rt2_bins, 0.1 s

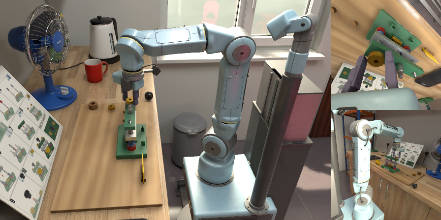R 386 46 155, 0 -1 -100, -75 66 -1, 37. Base. Camera 358 889 664, -8 -84 -54, -100 8 1

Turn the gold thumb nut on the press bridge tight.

0 127 126 128 128 128 164 124 128 128 128
